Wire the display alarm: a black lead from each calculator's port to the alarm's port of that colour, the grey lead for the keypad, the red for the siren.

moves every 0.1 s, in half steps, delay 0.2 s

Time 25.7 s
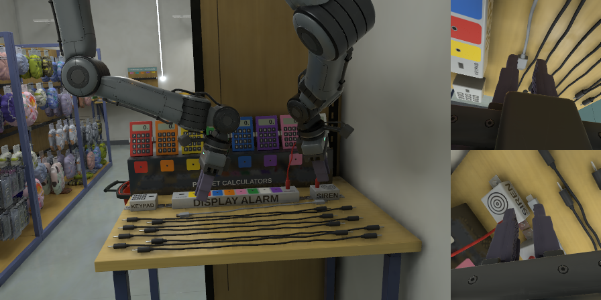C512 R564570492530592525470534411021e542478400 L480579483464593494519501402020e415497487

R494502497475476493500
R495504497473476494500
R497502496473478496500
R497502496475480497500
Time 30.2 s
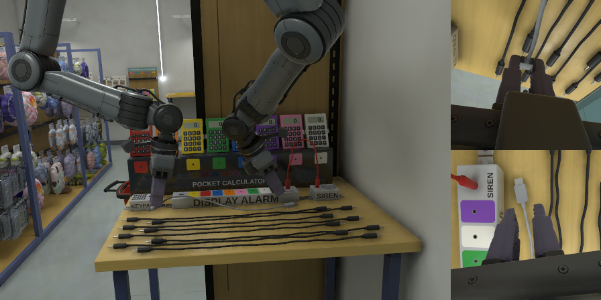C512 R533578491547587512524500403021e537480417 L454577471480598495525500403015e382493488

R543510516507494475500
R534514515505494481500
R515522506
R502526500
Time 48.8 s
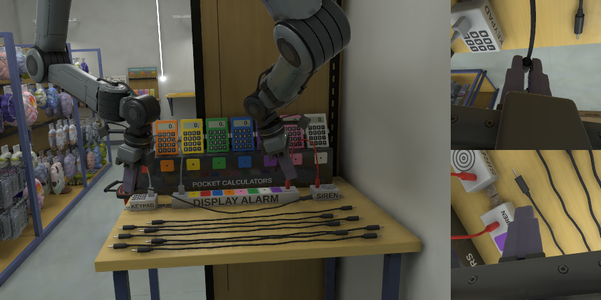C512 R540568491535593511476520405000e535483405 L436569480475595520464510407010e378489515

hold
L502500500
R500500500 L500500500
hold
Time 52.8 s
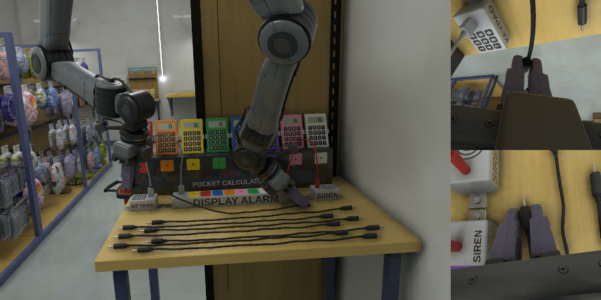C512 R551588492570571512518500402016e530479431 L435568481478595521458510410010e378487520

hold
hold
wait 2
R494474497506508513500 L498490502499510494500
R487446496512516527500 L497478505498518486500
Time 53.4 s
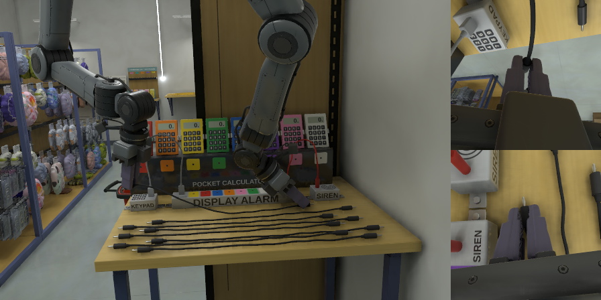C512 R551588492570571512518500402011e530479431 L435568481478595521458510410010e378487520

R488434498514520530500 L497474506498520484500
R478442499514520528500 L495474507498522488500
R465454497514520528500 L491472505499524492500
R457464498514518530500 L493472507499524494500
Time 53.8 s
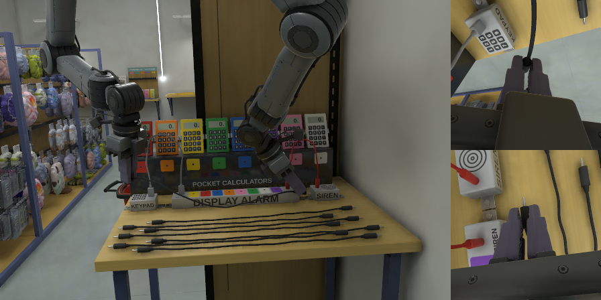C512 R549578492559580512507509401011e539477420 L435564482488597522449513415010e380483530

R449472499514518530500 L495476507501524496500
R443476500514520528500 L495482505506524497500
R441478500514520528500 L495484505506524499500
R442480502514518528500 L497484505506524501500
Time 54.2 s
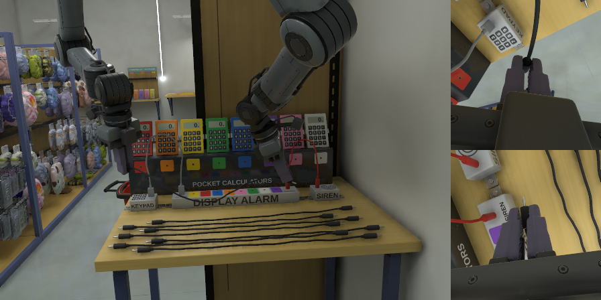C512 R539570491541590514490520402011e538481407 L433558484498597524435517426010e385478542

R439480500514518530500 L493486507506524501500
R437480501514520530500 L495488507506524499500
R439480500512520529500 L497490508506524501500
R437478501512518529500 L497490508508524501500
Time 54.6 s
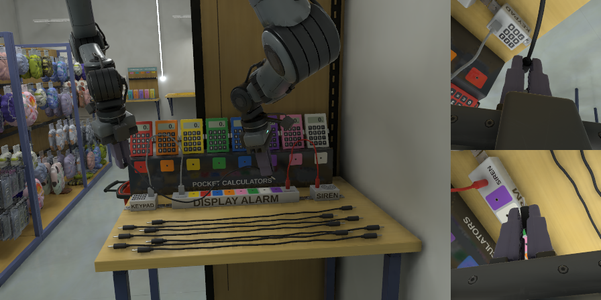C512 R524564491520596520468526409011e530487399 L432554485504596529421521443010e394475548

R437480501514518530500 L497492506508524501500
R438480503514518530500 L502492512508524501500
R438480503514518528500 L500492528510524503500
R436480503514518528500 L499496549512522502500
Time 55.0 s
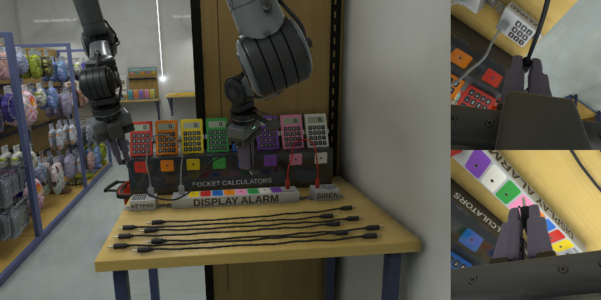C512 R512560492504596527451526417011e519492392 L432552487509594533413523458010e402473551

R438480507514520530500 L503504562514518500500
R439482513514520530500 L509512567516518500500
R441490528514518530500 L511520565518518499500e530480514
R446498544514518528500 L508526557518516499500e531492504
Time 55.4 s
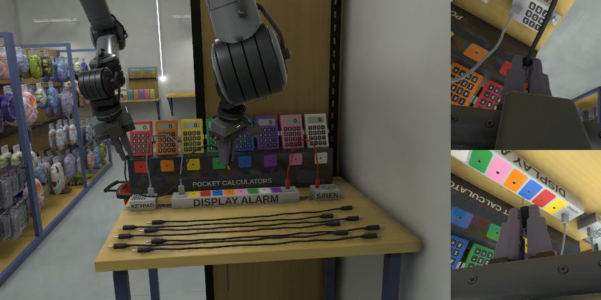C512 R497555493485591540432520429011e510494387 L432552498516590540406526477010e408468557

R453516555514518528500 L504534546516508500500e530504496
R463536556514518530500 L501542536514502500500e527510488
R479564535514520530500 L498546529512500498500e530516482
R491584509514518526500 L500542526512500496500
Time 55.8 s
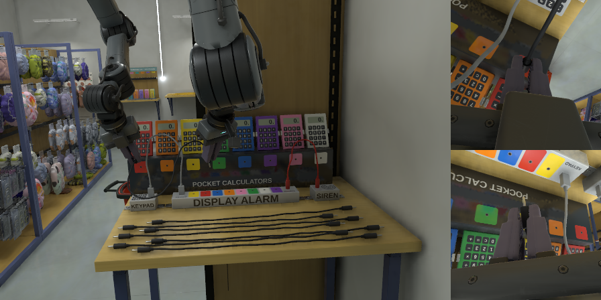C512 R485557503472581552420510441011e501496388 L434559510520584550405529490010e416465558

R498574488510512517500 L499526522513498494500
R502550484505506507500 L497508519515500494500
R500526488 L497500510
hold
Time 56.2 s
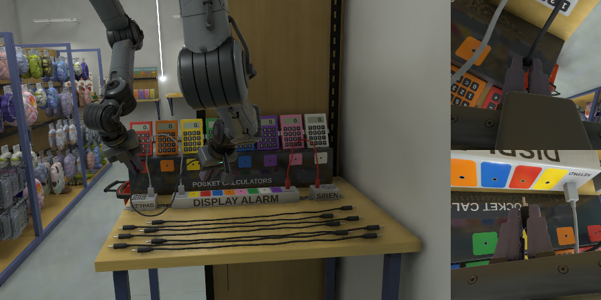C512 R483571505466571561413501451011e497497391 L434566515522579557406533492010e422469554

hold
hold
L500500500
hold
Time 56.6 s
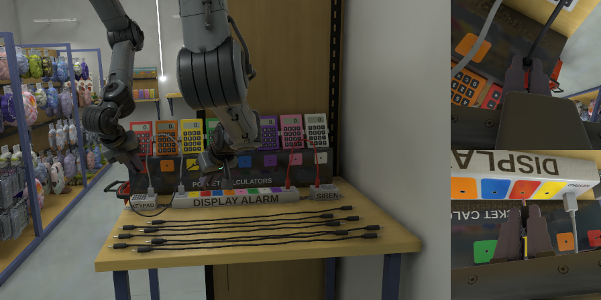C512 R483574504466571562412500452011e497497391 L434566517524576560406534494010e423469553

hold
hold
R500506502 L499500504
R500510502 L499500506
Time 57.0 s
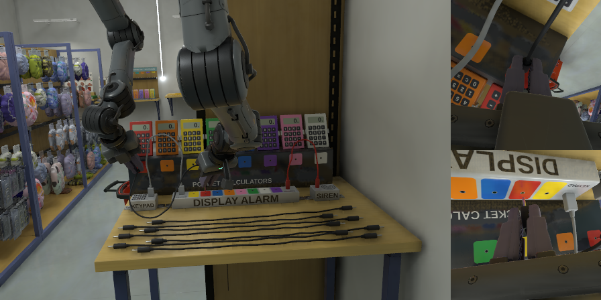C512 R483574504466571562413500452011e497497391 L434566517524576560406534494010e423469553

R500514502 L500498512
R500516500 L500500516502498500500e493498505
R502518498498500500500 L499500518e490500503
R501522496496500499500 L499498524504500499500e495496505
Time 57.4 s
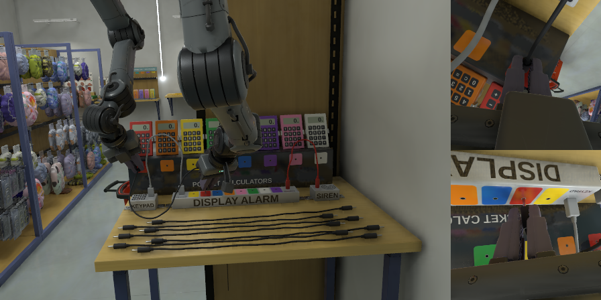C512 R483577504466570562413500451011e497497392 L433566518524576560406534494010e423468554

R501524492494500497500 L500498528506500499500
R503528490492502497500 L500496532510498499500
R501528492 L502498532
R499520494 L503502524506500499500
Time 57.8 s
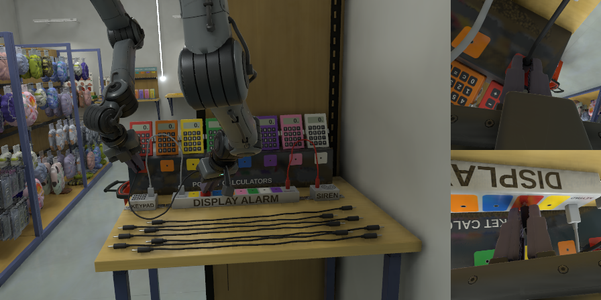C512 R483579504466571562412500452011e497497393 L433566520524576561406535494010e423468555

R500512498496500499500 L502500512502500500500
R498502502500500500500 L498500500498500500500
R498498502502500500500 L500500498
hold
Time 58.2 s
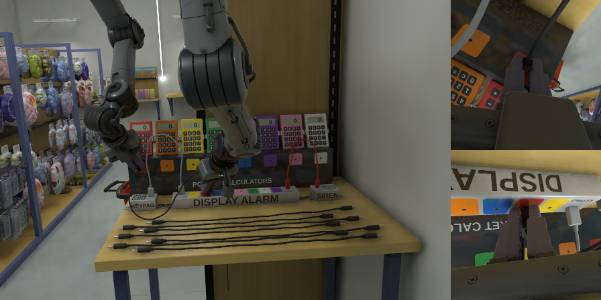C512 R483579504466571562412500452011e497497393 L433566521524576561406535494010e423468555

hold
R499498504502500502510 L498500498498500500510
R499498504502500502505 L498500498498500500506
hold
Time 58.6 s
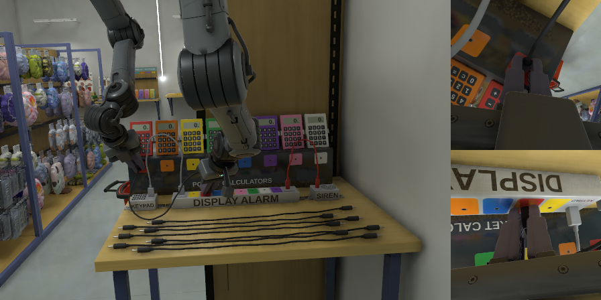C512 R483579504466571562412500452011e497497393 L433566521524576561406535494010e422468555

hold
hold
R500500500
hold
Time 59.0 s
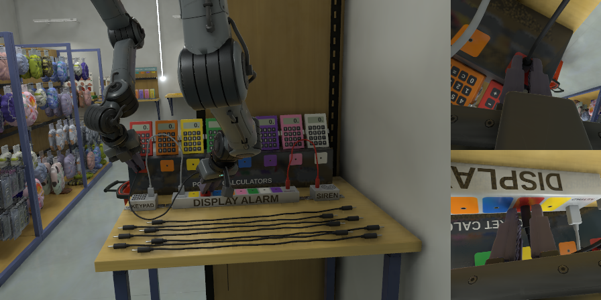C512 R483579504466570562412500452016e497497393 L433566521524576560406535494010e423468555

hold
hold
hold
R504496497498498498500 L503500494
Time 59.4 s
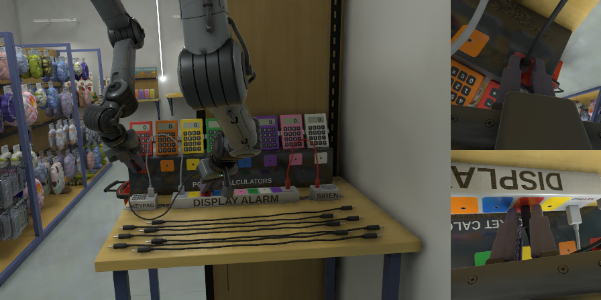C512 R483579504466570563412500452016e497497393 L433566521524576560406534494016e423468555

R515474478495492491500 L505500461493500505500
R530452457491486481500 L506498426483498508500
R544454451489484477500 L507498404477498509500
R551466462486482476500 L506498400477498509500
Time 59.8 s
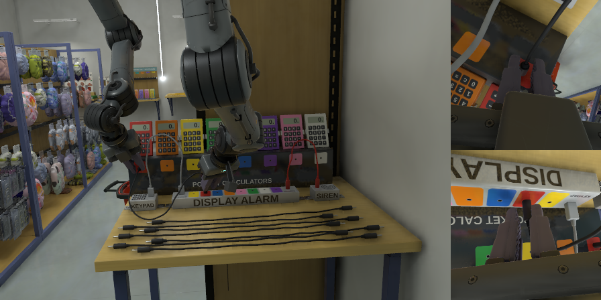C512 R485575501467573559415503448016e498497391 L434566515522579557405532492016e421469554

R561478477486480474500 L499488409477492507500
R566486483486480474500 L493476418477482505500
R567490485486480474500 L490470427478476501500
R566492483486480472500 L494472432480472499500
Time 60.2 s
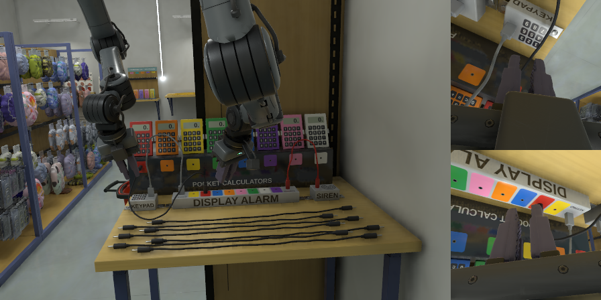C512 R496568494474583549423512438016e507495385 L434565496515588545404524484016e410476549

R568492482486480472500 L509480448484468498500
R567492485486480474500 L519490465488466498500
R567492487486480474500 L527496476490466497500
R567492485486480472500 L534500481492466497500
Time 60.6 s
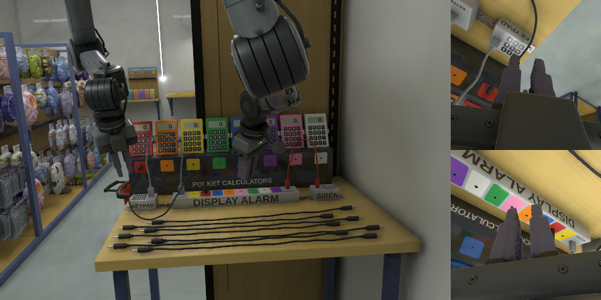C512 R513566489488593535439521423016e517492387 L434559481504595532412519457016e395481541

R565494485486480472500 L534504483492466499500
R565496485486480472500 L533506487492466499500
R565500487486480474500 L531510490494464499500
R561504491486480474500 L531512490494464499500
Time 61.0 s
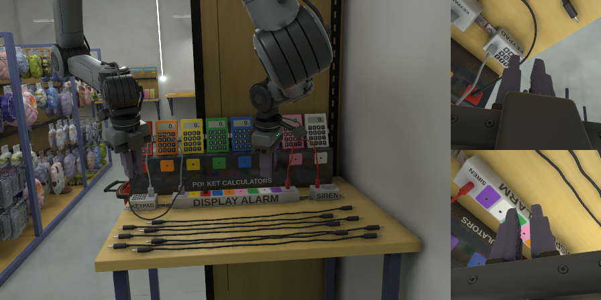C512 R528564486504597524457523413016e525489391 L441559477497597525427515434016e387485532

R561510491486482472500 L529516488494466501500
R559514492486482472500 L527520490497464505500
R558518494486480472500 L529524490497464505500
R558522496486480472500 L529528492497466505500
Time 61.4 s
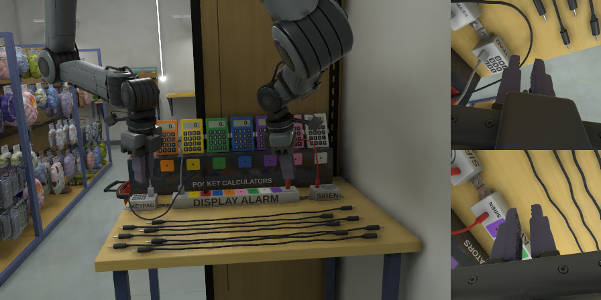C512 R541566484521597516475521405016e533485394 L448562475490598519448511416016e383489520

R556528496488480473500 L527530494497466506500
R554530496488480473500 L527532492495466509500
R554532498486480474500 L527536492495466511500
R553534501486480474500 L525538494498466512500
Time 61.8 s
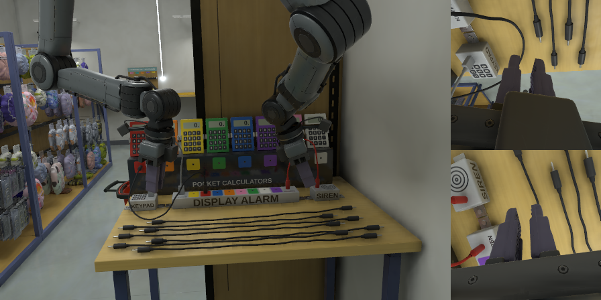C512 R554572483539591510494514401016e541480399 L454569473480597512472506404016e385493506

R552534499488480471500 L524536497498468514500
R548530499488482473500 L520532495497470519500
R530518500492488485500 L518528496495472523500
L518524497497476521500
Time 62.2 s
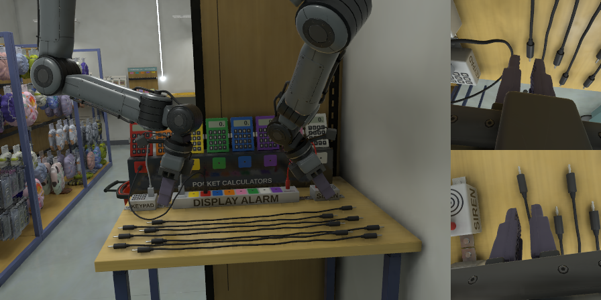C512 R566579482556582508511502401016e545476409 L459577472467595503497502400016e392496493

L512512496498486512500
hold
L498500502
hold
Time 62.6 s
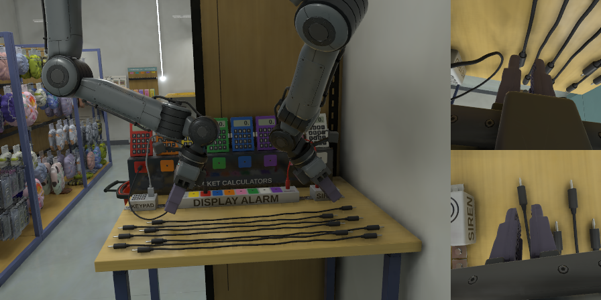C512 R569580482559580509515500401016e545475413 L462581471456590495512500401016e403497484

L502500500
hold
R512506502501500494500 L488508500
R533516507503500481500 L470520500498498498500
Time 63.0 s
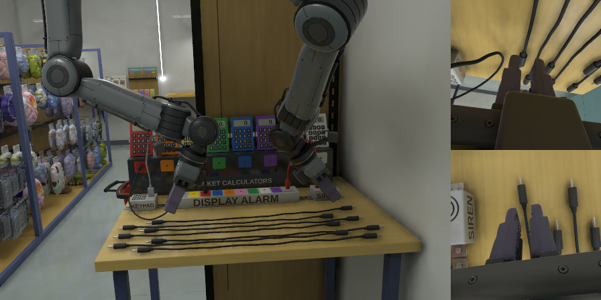C512 R569580483559580509515500401016e545475412 L462581471456590495511500401016e403497484

R538522511503500479500 L462526501498498500500
R530522510502500486500 L470524502499500510500
R523520505503500490500 L486520500499502518500
R516518500 L496516499499502520500
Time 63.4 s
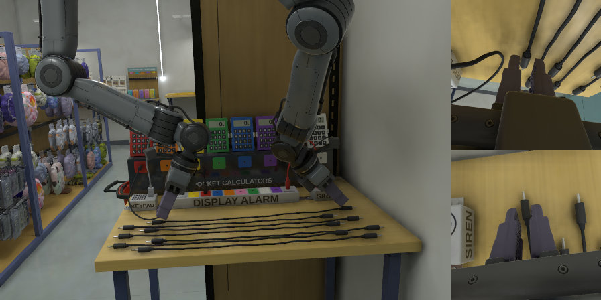C512 R575584484568573510515500401016e542476418 L456585471455589494512499401016e399497484

R506516501 L496512499500500516500
hold
hold
hold
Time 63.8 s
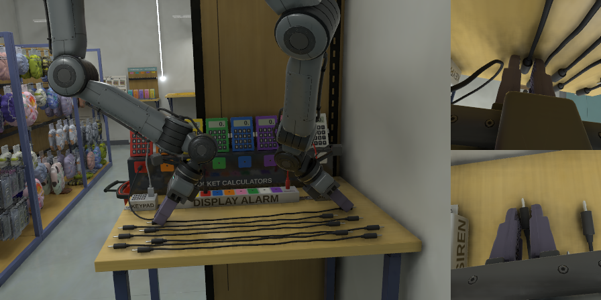C512 R578588484570570510514500401016e537478423 L455588471444583494511500401016e407497483

R498500500500500500484 L498502500500500500484
hold
hold
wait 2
L498502502
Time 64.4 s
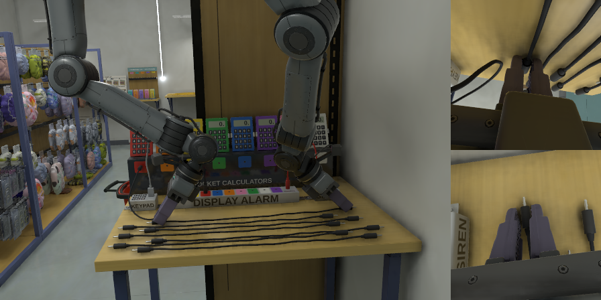C512 R578588485570570511515500401016e537478423 L455588471444582493512500401011e408497483

hold
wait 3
R502500502
hold
hold
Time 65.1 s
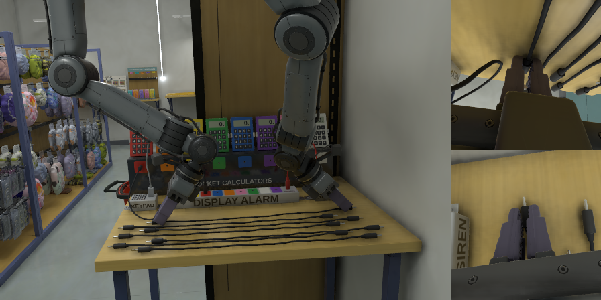C512 R578588485570570510515500401010e537478423 L455588471444582493512500401010e408497483

hold
R499464508500486502500 L501492506502498486500
R496428515500470502500 L503476510506494469500
R498422514500464502500 L510454513509492464500
R498436514502464502500 L517438518512490468500
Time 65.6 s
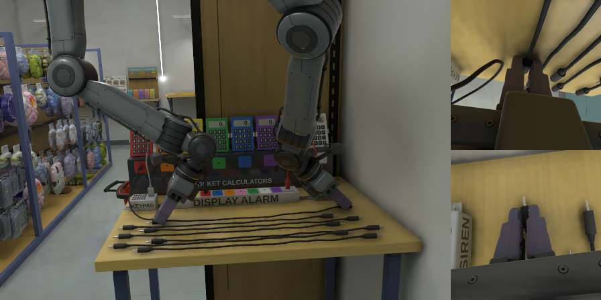C512 R577585486569571514519500402010e541476421 L455588471447585494512500401010e405497483

R500450514502464502500 L534436526514488472500
R502462512500462502500 L555442529516486473500
R503470510500462502500 L571452530518486473500
R505470509502464502500 L579464531518486471500
